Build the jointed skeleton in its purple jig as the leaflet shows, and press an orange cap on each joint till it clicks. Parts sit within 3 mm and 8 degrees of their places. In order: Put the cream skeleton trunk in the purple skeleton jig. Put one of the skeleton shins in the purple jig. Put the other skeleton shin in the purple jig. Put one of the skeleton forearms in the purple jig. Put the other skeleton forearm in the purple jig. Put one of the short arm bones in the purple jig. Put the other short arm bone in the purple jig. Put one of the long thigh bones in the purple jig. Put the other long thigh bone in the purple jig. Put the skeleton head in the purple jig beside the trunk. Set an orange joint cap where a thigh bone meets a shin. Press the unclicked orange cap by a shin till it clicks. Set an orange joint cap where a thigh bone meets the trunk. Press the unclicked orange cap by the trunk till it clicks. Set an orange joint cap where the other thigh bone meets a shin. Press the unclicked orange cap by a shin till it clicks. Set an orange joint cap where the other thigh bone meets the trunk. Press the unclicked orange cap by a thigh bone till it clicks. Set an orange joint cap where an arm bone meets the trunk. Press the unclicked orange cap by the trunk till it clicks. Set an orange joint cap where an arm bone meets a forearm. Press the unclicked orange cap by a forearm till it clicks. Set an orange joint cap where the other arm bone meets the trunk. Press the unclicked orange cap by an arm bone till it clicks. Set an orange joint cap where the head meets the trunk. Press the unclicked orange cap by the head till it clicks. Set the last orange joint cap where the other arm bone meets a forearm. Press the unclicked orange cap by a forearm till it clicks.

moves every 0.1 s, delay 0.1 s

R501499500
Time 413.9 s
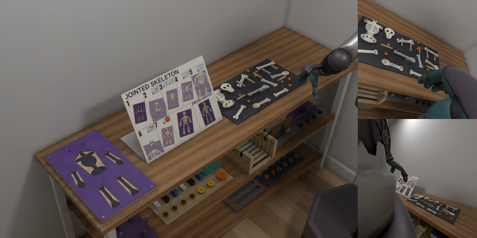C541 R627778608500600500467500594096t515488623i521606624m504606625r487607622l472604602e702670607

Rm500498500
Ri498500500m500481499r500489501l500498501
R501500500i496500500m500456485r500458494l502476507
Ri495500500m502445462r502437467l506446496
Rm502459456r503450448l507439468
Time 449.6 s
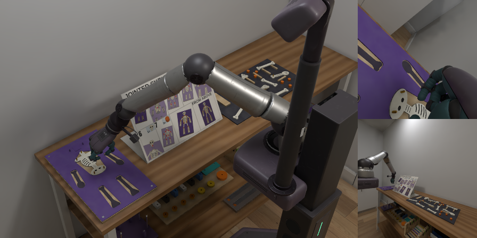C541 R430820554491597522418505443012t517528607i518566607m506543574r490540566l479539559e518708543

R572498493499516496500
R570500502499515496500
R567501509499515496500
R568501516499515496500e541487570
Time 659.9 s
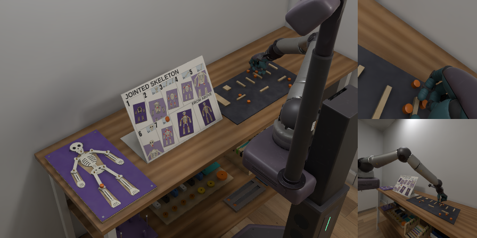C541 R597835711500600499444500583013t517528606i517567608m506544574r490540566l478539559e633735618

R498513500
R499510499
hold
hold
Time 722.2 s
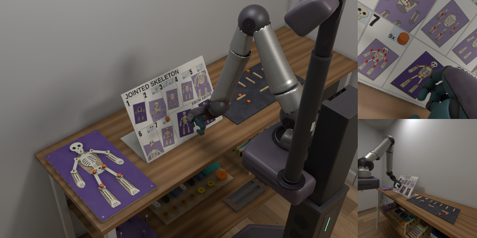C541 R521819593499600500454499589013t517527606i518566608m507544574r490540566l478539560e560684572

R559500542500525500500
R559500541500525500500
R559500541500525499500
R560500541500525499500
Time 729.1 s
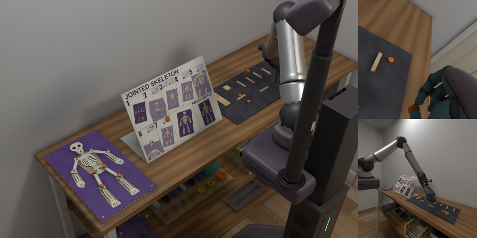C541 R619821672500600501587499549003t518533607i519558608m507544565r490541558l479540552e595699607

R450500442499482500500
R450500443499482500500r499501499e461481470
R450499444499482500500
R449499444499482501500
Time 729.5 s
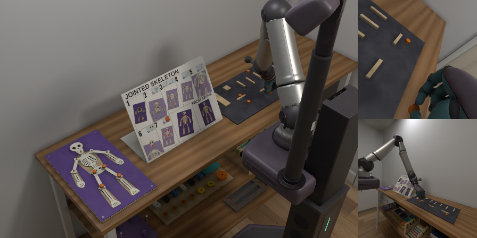C541 R603821654501600501576499565003t518533607i519558608m507545563r490542557l478541552e583691597

R448500445499482501500
R448500446500482501500
R448500446500482500500
R447500447500482500500
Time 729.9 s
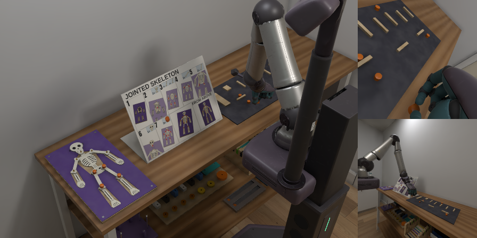C541 R586821637500600500561500579003t518533607i519558608m507545563r490542557l478541552e573686588

R447500448500482500500
R446500449500482500500
R446500449499482500500
R446500449499482500500
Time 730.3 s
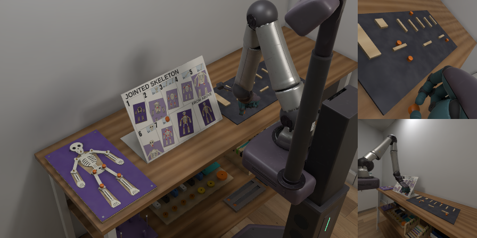C541 R568821620501600501544499590003t518533607i519558608m507545563r490542557l478541552e567684580

R446500450499482500500
R445499450500482501500
R445499450500482501500
R445499450500482501500
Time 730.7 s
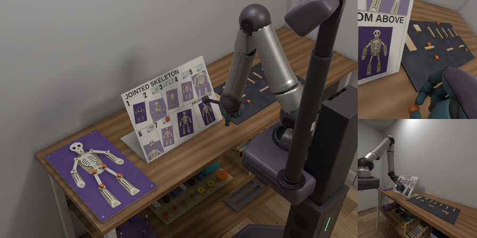C541 R550821604501600501525499597003t518533607i519558608m507545563r490542557l478541552e560683573

R445500451499482500500
R445500451499482500500
R444500451499482500500
R444500450500482500500
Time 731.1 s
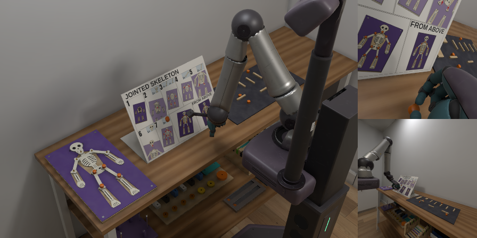C541 R532821588501600500505500600003t518533606i519558608m507545563r490542557l478541552e554684566

R444500451500481501500
R444499451500481501500
R444499453499482501500
R442499455499482500500
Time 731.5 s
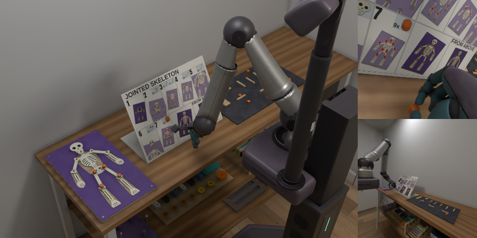C541 R514821573500600501484499599003t518533606i519558608m507545563r490542557l478541552e547687560

R440500458500482500500
R437499463500482501500
R435500467500482501500
R432499474500482501500
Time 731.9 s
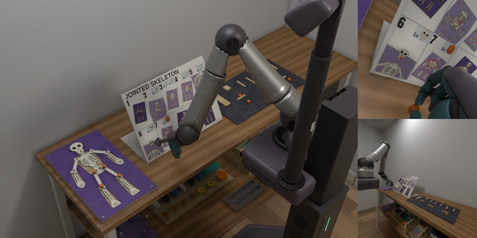C541 R494821559501600501465500594003t518533606i519558608m507545563r490542557l478541552e541691556

R430499480500482501500
R429499489500482501500
R428499497499482501500
R428499507499482501500
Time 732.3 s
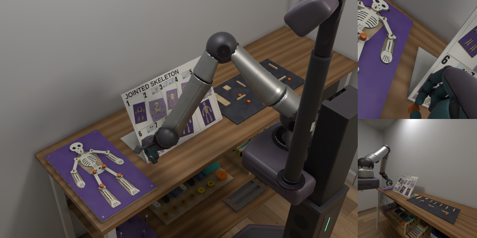C541 R471821553501600501447500585003t518533606i519558608m507545563r490542557l478541552e534698555

R429499517500482501500
R432499526500482501500
R434499533500481501500
R436498537500481501500
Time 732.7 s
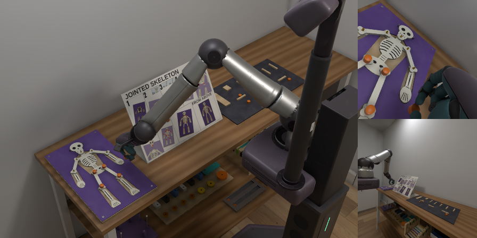C541 R448821558501600500431501573003t518533606i519558608m507545563r490542557l478541552e529707560

R437499539500482501500
R437500539500484501500
R440503539500487501500
R448508535500490502500
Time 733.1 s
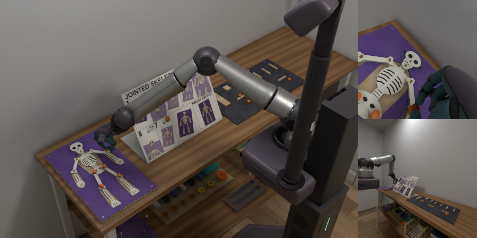C541 R427822569501600500418501558003t518533606i519558608m507545563r490542557l478541552e525720569

R458514530
R473519521500496502500
R485520512
R495515506
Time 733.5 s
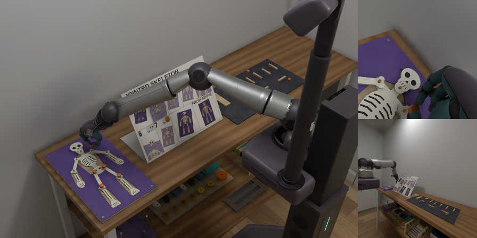C541 R413826578501600500414501551003t518533606i519558608m507545563r490542557l478541552e520738572

hold
hold
R501500500
hold
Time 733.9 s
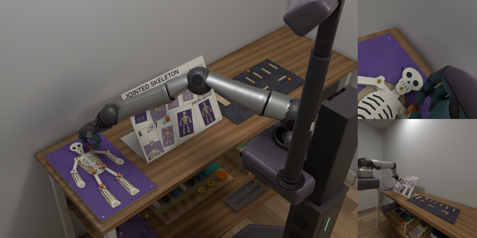C541 R412829579500600500414500551003t518533606i519558608m507545563r490542557l478541552e519743572

hold
Rt500503499i501494497r500501500
hold
hold
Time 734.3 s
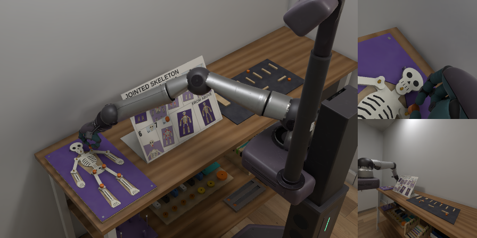C541 R412829579500600500414500551004t518533607i519558608m507545563r490543557l478541552e519743572

R503498501
hold
R503498501
hold
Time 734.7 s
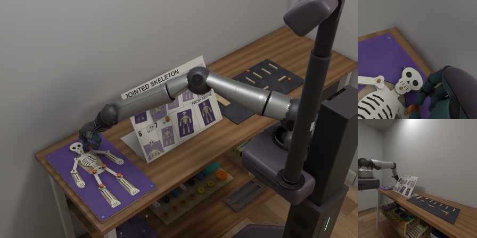C541 R412829579500600500414500551004t518533607i519557608m507545563r490543557l478541552e519743572

hold
R502501500501500499500
R502504500501500498500
R501509499501500498500
R501511499501500498500
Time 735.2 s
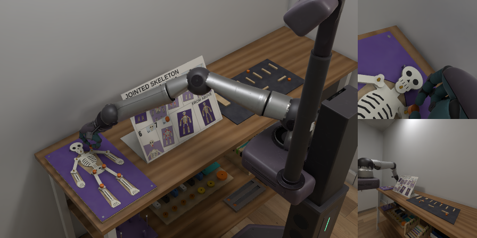C541 R413830579501600501414501551004t518532607i519557608m507545563r490543557l478541552e519743572

R501510500t500505497
R502508500
hold
hold
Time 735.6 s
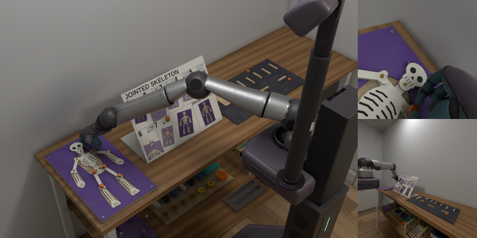C541 R413833579503600501414502551004t518533607i519557608m507545563r490543557l478541552e518746571

hold
hold
Rt500503498i500497498
Rt500501499i500499499
Rt500499500i500501500
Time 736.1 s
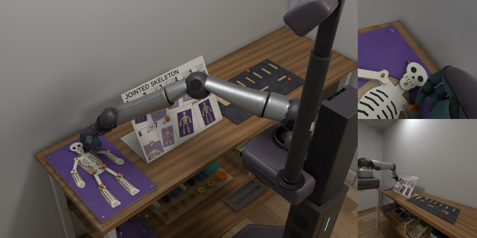C541 R413834579503600501414502551004t518533607i519557608m507545563r490543557l478541552e518747571

Rt500496500i500503500
Rt500494500i500505500
Rt500497500i499506500m500499505r500500503l500500502
Rm500498507r500498506l500499503
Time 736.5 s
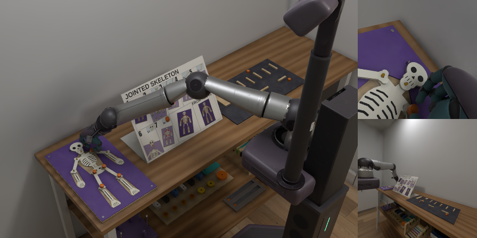C541 R413834579503600501414502551010t518528607i519561608m507545563r490543557l478541552e518747571

Rt500502500m500498508r500499504l500499503
Rm500500506l501497504
Rt500501499r500498503l501498503
R501498500r500498504l501499503
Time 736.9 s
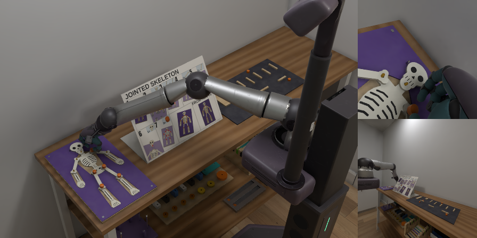C541 R413834579503600501414502551010t518529607i518564608m507543572r490542562l478539556e518747571

Rm500500501
Rr500500502
R502496499500500501500l500500501
R502494499
R502493500499500502500
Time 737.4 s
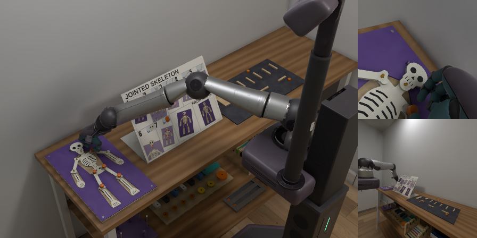C541 R412834579502600501414501551010t518530606i518564608m507543574r490540566l479539559e518747571

R502494500499500502500
R502496500499500502500
hold
hold
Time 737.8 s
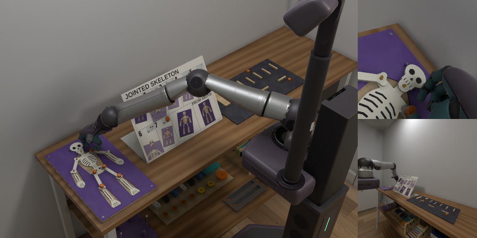C541 R413832579501600501414500551010t518530606i518564608m507543574r490540566l479539559e519744572

hold
Rt500505500i501495500
R502500500
Ri501495500
Ri500495500
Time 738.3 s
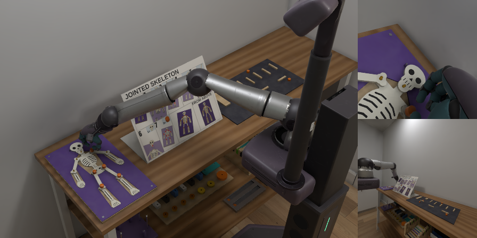C541 R413832579500600500414500551004t518533606i519561608m507543574r490540566l479539559e519744572

R502500500t500501500i500495500
Rt500502500i500495500
R502501499t500503500i501495499
Rt500503500
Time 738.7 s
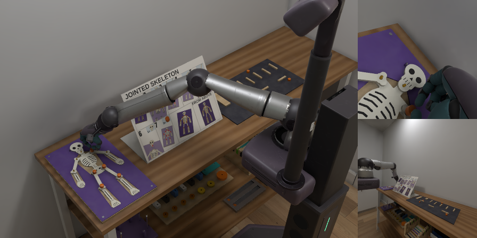C541 R413832579500600500414500551000t518535606i519555608m507543574r490540566l479539559e519744572

R501501499t499503500i500497500
R501501500t500504500
R501503500t500504500i500499500
R502505500t500505500
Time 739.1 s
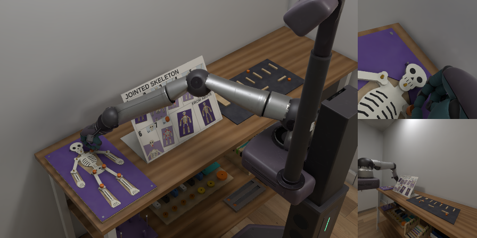C541 R413833579500600500414500551000t517539607i519552608m507543574r490540566l479539559e519745572

R502509500t501502498i501497498m499500499r500501499l500501499
R503513500t501505496i501494496m500500498r500501498l501501498
R503517500t502512492i503487492m500500497r500500497l501501498
R504519499t503519487i504482487m500500497r500500497l501500497
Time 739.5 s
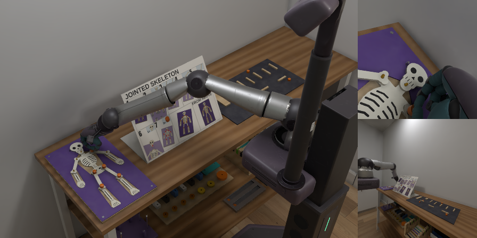C541 R412834579499600500414499551000t518540605i520551606m506543573r490541565l479539558e519746571

R505520499m500500497r500500497
R505521498m500500497r500500497l500500498
R505517498m500500497r500500497l500500498
R504513498m500500497l500501498
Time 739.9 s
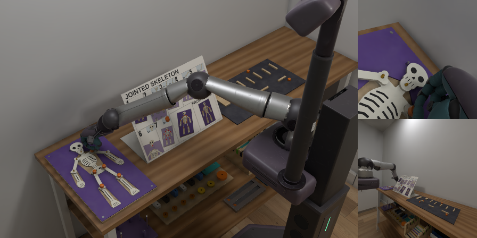C541 R412835579498600500414498551000t517540604i520551605m507544569r490540561l479539555e519747571

R504507498m500500497r500501497l500501498
R504501499m500500497l500501498
R503496499m500500497r500501498l500501498e501494499
R503491499m500501498r500501498e500492499
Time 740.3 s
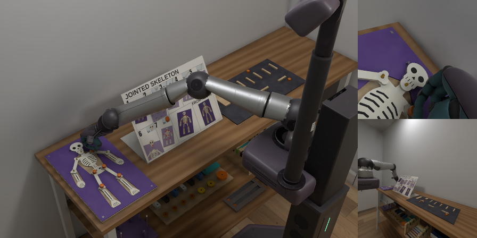C541 R412835579499600500414499551000t517541605i520551606m507544565r490541558l478541553e519747571

R503488499l500501499e500490498
R502487500m500501499r500501499
R502490500t503520486r499501499
Ri504482486
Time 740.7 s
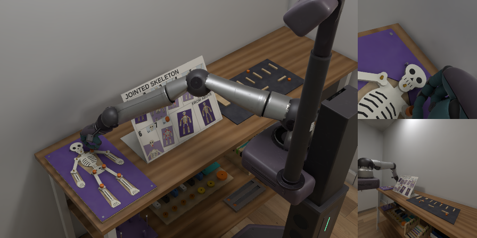C541 R412832579500600500414500551000t517540606i519550607m507545563r490542556l478542551e519744571

R502497500
Rr500501500
hold
hold
R501490499t503517488i504486488m500500501
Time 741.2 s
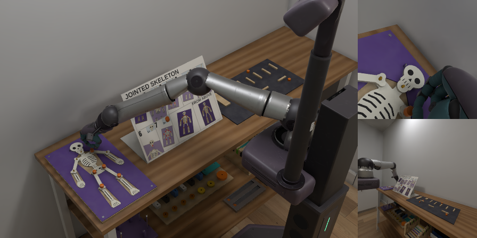C541 R413831579500600500414500551000t517541606i520550607m507545563r490543556l478542551e519743571

R503480498t501505494i501498495m500499505r500500503l500500502
R510470492499501501500t500491500i499512500m500500506r500496506l501497505
R520467484499502500500t500486500i498517501m500499506r500496507l501497507
R534472472500504500500t500487502i498515503m499500506r500498506
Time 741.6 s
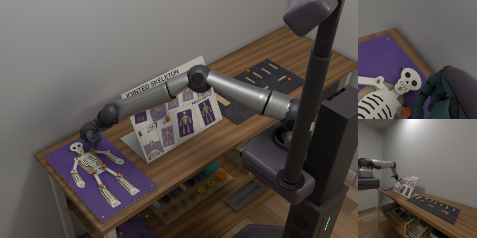C541 R413827578500600500414500551000t518540604i520553605m507544567r490542559l478541553e520739572

R546480462500506500500t500492501m499500505r500501503l500500504
R554489457500509500500i500502500m500500504r500500502
R558495455500511500500t500499501r500500502
R560498455500513499500i500499500r500500501e511457469
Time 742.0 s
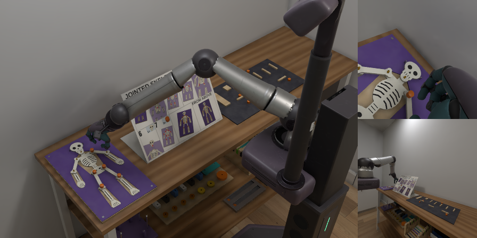C541 R425819568499600500417499556014t517527606i518568608m506544573r490540565l478539559e525721570

R562500457500513499500t500501500
R565500463500513499500t500501500i500499500
R568500471500513499500
R571499483500514499500
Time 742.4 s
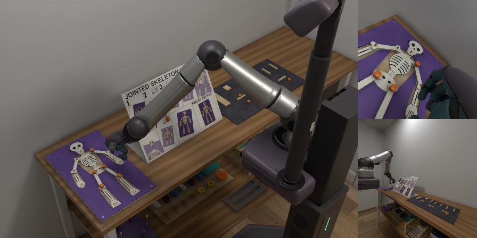C541 R444819554499600500426500567013t518527606i518567608m506544574r490540566l478539560e529708560

R573499493500514499500
R574499504500513500500
R573500514500513500500
R571500523500513499500
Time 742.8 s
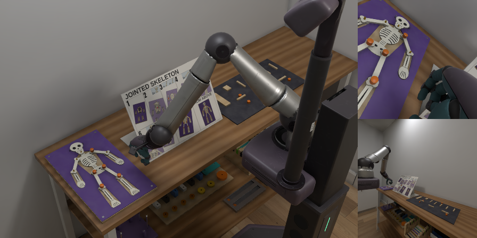C541 R467819550499600500437500577013t518527606i518567608m506544574r490540566l478539560e535698556

R569500530500514499500
R566499535500514499500
R564499539500513499500
R562499542500513500500
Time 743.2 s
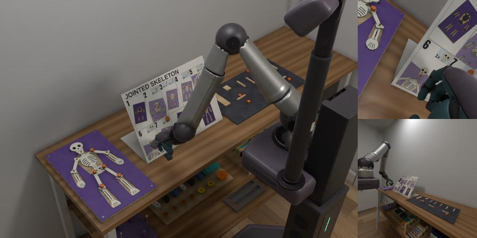C541 R489819559499600500449500586013t518527606i518567608m506544574r490540566l478539560e542690557

R561500544500513500500
R560500545500513500500
R559500545500513499500
R559499546500513499500
